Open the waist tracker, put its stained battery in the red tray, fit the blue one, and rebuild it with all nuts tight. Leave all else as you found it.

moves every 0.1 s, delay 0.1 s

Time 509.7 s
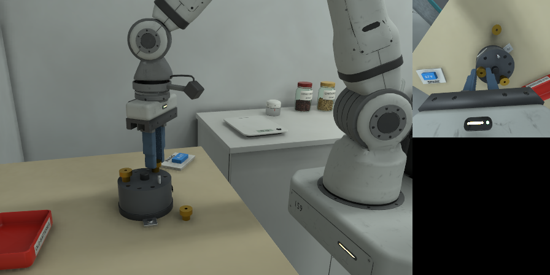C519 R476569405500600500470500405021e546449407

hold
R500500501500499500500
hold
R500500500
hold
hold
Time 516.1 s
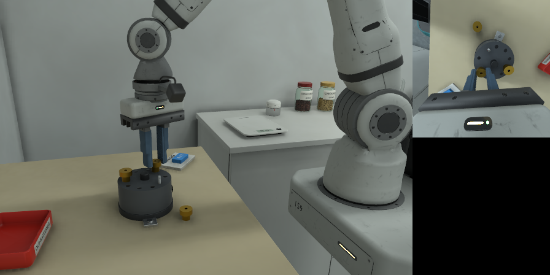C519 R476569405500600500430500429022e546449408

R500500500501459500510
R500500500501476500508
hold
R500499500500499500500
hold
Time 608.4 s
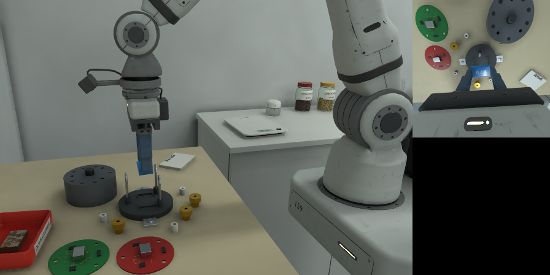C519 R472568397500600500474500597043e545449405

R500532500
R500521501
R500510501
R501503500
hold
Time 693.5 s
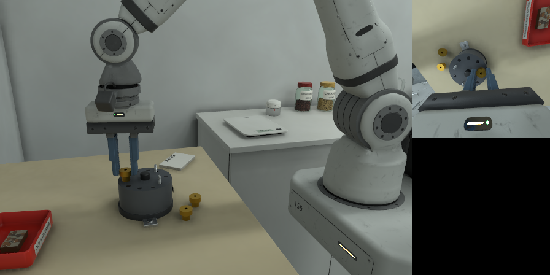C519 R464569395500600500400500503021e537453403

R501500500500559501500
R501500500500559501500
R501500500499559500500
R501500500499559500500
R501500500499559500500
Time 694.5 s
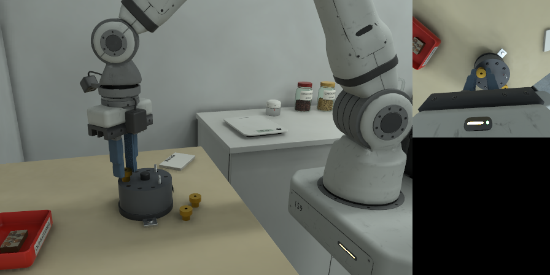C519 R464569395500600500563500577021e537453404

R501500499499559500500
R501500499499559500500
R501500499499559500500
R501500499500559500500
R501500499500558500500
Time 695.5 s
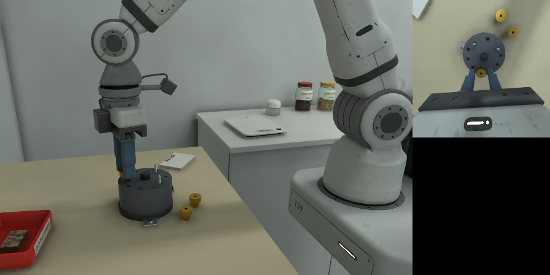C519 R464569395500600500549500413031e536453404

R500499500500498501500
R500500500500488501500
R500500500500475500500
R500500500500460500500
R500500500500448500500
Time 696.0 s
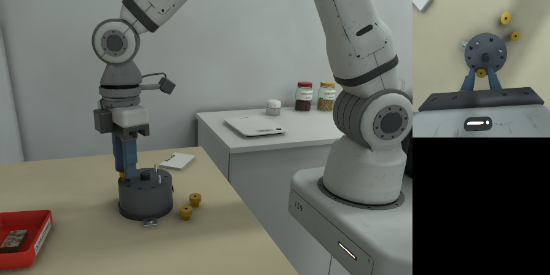C519 R464569395500600500564500423029e537453404

R501500500500443500500
R500499500500442500500
R500499500500442500500
R500500500501442500500
R500500500501442500500
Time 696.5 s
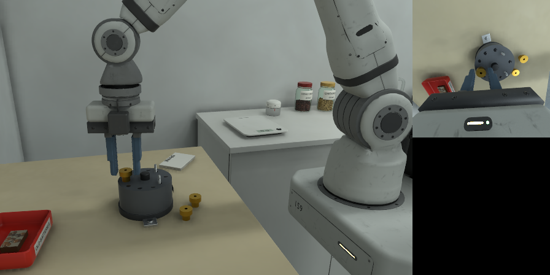C519 R464569395500600500599500517029e537453404

R500500500500443500500
R500500500500443500500
R500500500500442500500
R500500500501442500500
R500500500501442500500
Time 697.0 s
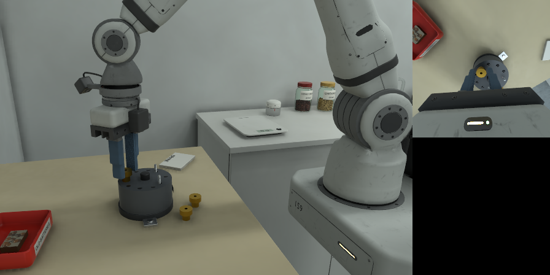C519 R464569395500600500531500595029e537453404

R501500500500442500500
R500499500500442499500
R500499501501442500500
R500500500501444500500
R501500500500455500500
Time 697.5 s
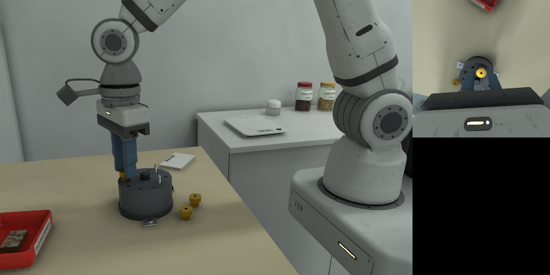C519 R464569395500600500430500571029e537453404

R500500500500467500500
R500500500500482500500
hold
hold
R500500500500500500484
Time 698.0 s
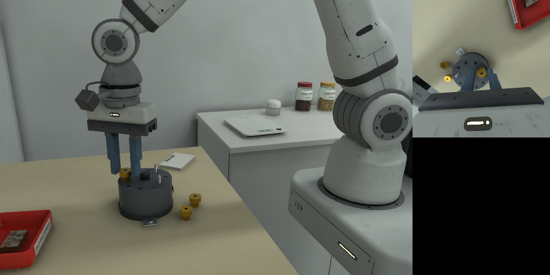C519 R464569395500600500404500527029e537453404

hold
hold
hold
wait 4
R501499500500502500500
R501499500500513500500
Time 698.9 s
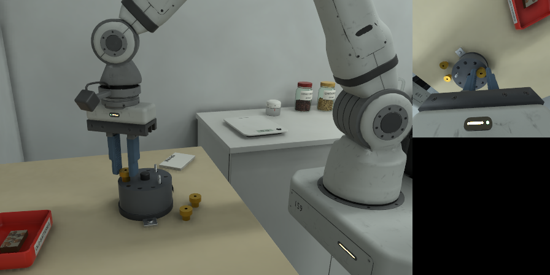C519 R464569395500600500404500527022e537453404

R501499500500526500500
R501499500500540500500
R501500500500552500500
R501499500500558500500
R501499500500559500500
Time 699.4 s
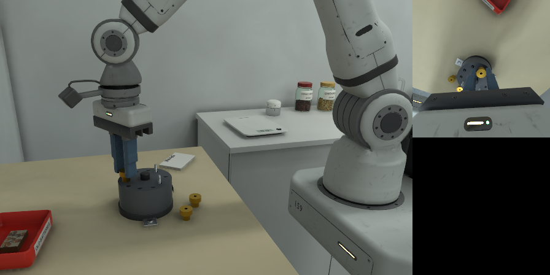C519 R464569395500600500434500575022e537453404

R501499500499559500500
R501500500499559500500
R501500500500559500500
R501500500500559500500
R501500500500559500500
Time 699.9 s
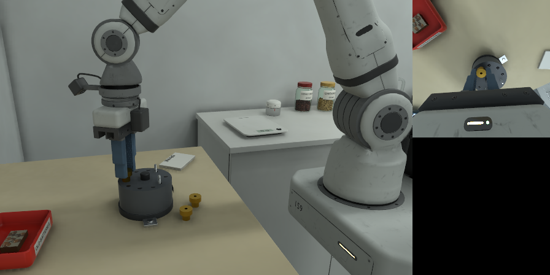C519 R464569395500600500538500593022e537453404

R501500500500556500500
R501500500499545500500
R501500500499533500500
R501500500500528500500
R501499500500526500500
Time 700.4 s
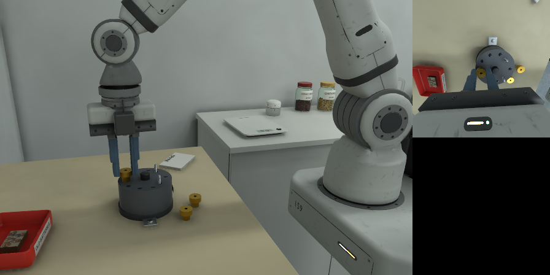C519 R464569395500600500596500527022e537453404

R501499500500526500500
R501499500500526500500
R501499500500526500500
R501499500500526500500
R501500500500494500500
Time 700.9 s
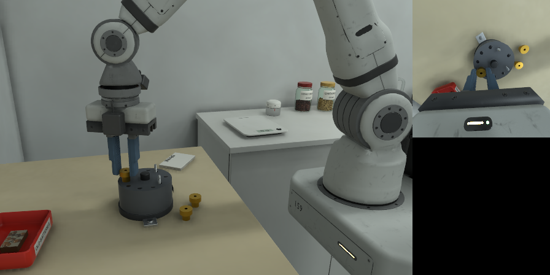C519 R464569395500600500598500478022e537453404

hold
hold
hold
hold
R501500500500505500500
R501500500500510500500
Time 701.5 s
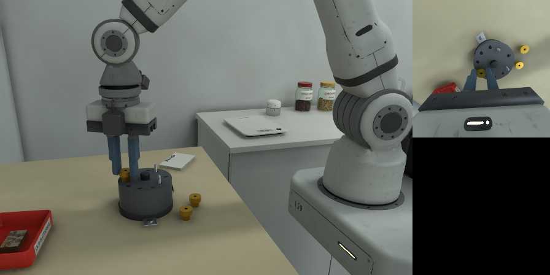C519 R464569395500600500598500483022e537453404

R501500500500511499500
R501499500500509499500
R501499500500506500500
hold
hold
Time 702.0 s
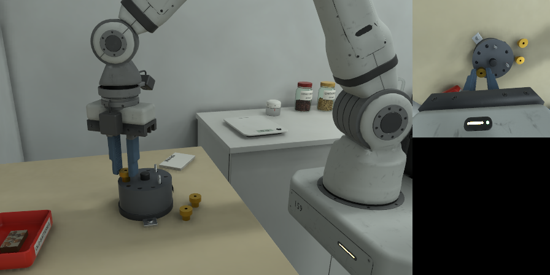C519 R464569395500600500595500469022e537453404

R501500500500501500510
hold
hold
hold
R499498500
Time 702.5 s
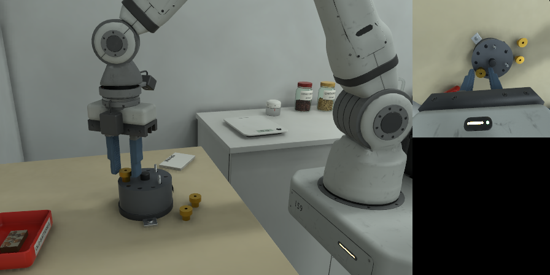C519 R464569395500600500595500468032e537453404

R500492500
R501484500500498500500
R503475500500489500500
R507471501500478500503
R518473502500465500500
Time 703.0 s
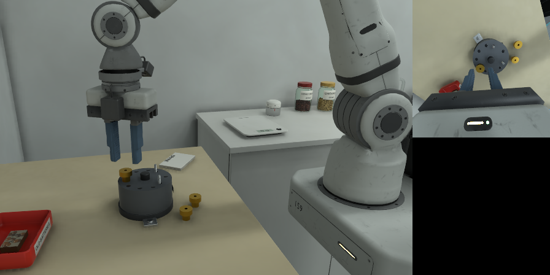C519 R465561395500600500598500479032e541451404

R529479503500454500500
R536488504500450499500
R538496504500449499500
R537504504500448500500
R535511503500448500500
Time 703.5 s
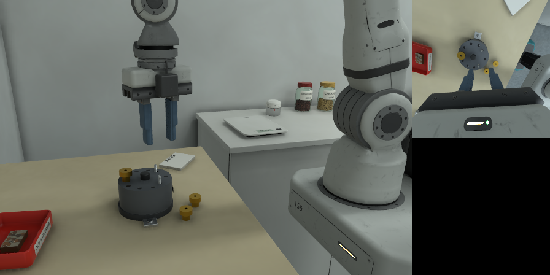C519 R482554397500600500579500562035e558445406

R529521503501449499500
R522529502501449499500
R515533501500449500500
R510533501500449500500
R505529501500448499500
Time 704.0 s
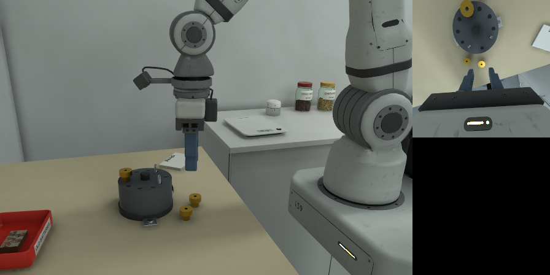C519 R495568398500600500494500600035e563444406

R502523500500450500500
R502517500500460500500
R501512500500471500500
R500507500500484500500
hold
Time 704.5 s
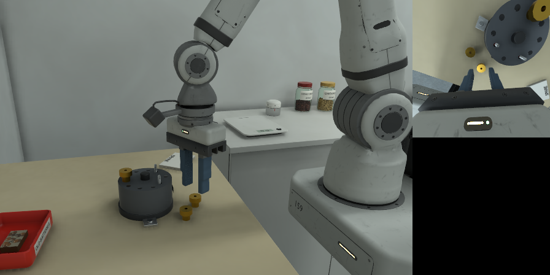C519 R496578398500600500428500569035e554447405

hold
hold
R499505500
R500510500
R500511500
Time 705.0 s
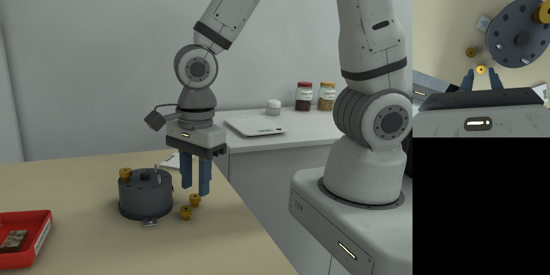C519 R496580398500600500427500568035e552447405

R500509500
R500506500
R500504500500500500479
hold
hold
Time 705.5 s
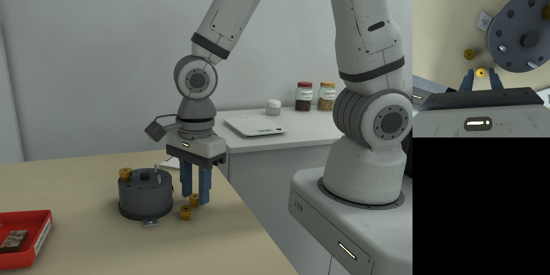C519 R496584398500600500427500568035e548448405

hold
hold
hold
R500498500500498500500
R500488500500489500490
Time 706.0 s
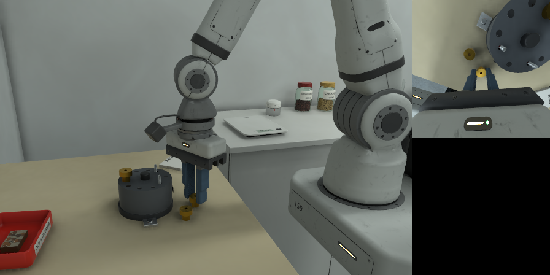C519 R496584398500600500427500568022e548448405

R500477500500478500500
R499466500500464500500
R497459501500453500500
R491454503500449500500
R484455506500448500500
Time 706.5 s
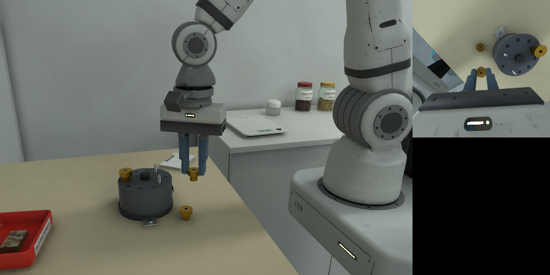C519 R495567398500600500401500514021e560445406

R471469511500448500500
R461485514501448500500
R463503513501448500500
R472515510500450500500
R485519505500459501500
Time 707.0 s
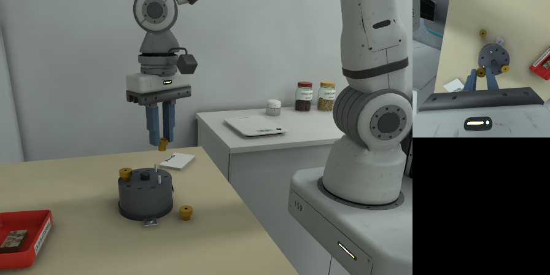C519 R478558404501600500433501425021e556446407

R495518502500470501500
R501510500500483500500
hold
hold
hold
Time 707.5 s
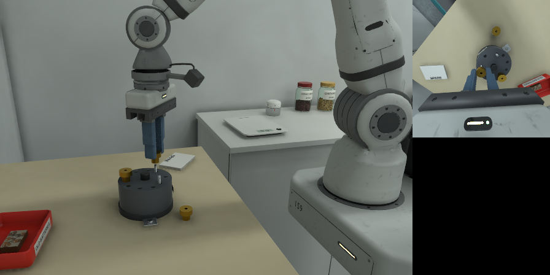C519 R476564405500600500466500406021e549448408

R500501500
R500503500
R500504500
R500504500500500501500
R500504500
R500504500
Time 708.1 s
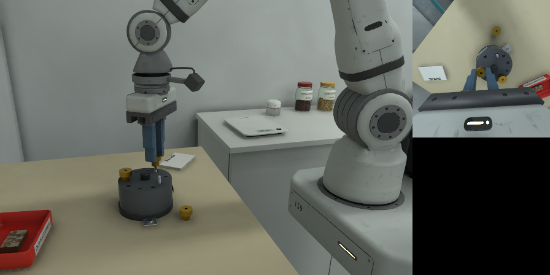C519 R476566405500600500466500406021e548448408

R500504500
R500504500
R500505500
R500505500
R500503500
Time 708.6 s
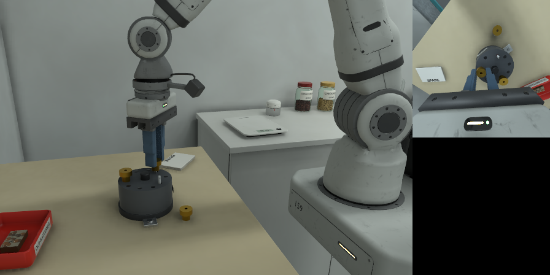C519 R476568405500600500466500406021e547449407

R500500500
hold
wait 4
R500500500500517500500
R500500500500535500500
R500500500500548500500
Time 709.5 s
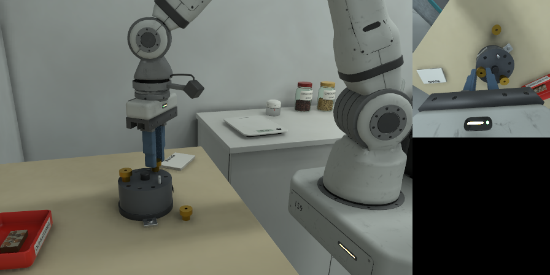C519 R476568405500600500456500410021e547449408

R501500500500555500500
R501500500499558500500
R501500500499559500500
R501500499500559500500
R501500499500559500500
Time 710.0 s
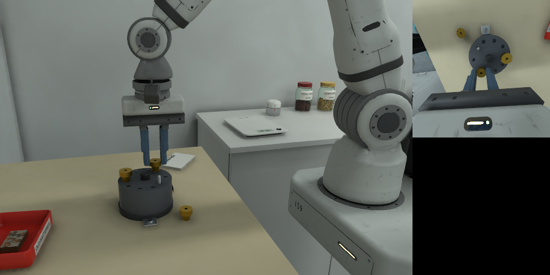C519 R476568405500600500401500489021e547449408

R501500499499559500500
R501500499499559501500
R500500499500559501500
R500500499500559500500
R500500499499559500500
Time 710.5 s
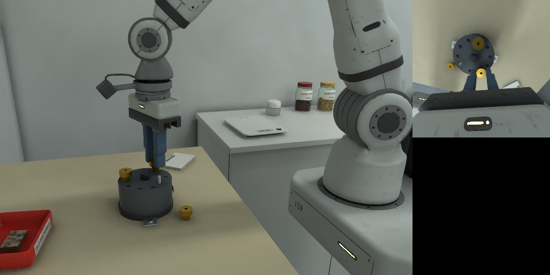C519 R476568405500600500446500584021e547449407

R500500499499559500500
R500500499499559500500
R500500499499559500500
R500500499499559501500
R500500499499559501500
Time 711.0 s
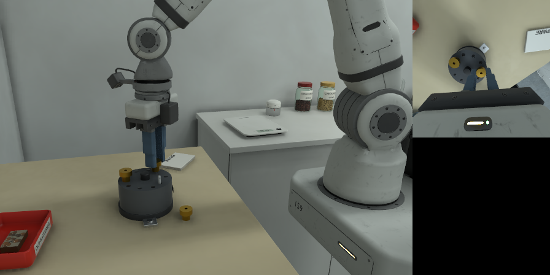C519 R476568405500600500552499586021e546449407

R500500499499559500500
R500500499499559500500
R500500499499559501500
R499500499499559501500
R500500500499560501500
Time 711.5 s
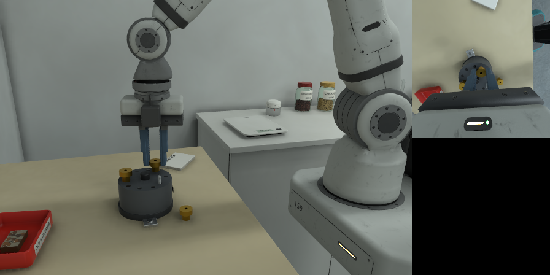C519 R476568405500600500600500492021e546449407

R500500500500558501500
R500500500500551500500
R500500500500541500510
R500500500500524500508
hold
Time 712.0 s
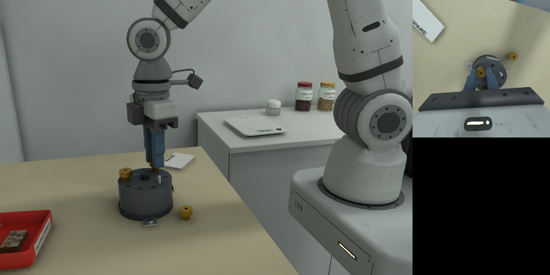C519 R476568405500600500548500412021e546449407

hold
R500500500500497501500
R500500500500484500500
R500500500500467500500
R500500500500453500500
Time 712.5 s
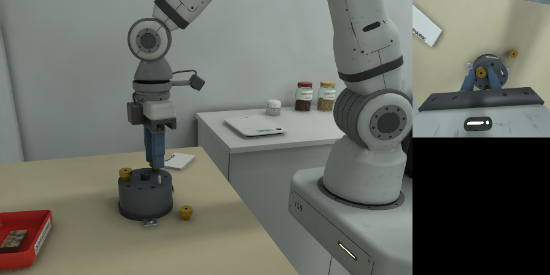C519 R476569405500600500551500414029e546449407

R500499500500445500500
R500499500500442500500
R500500500500441500500
R501500500501441500500
R501500500501441500500
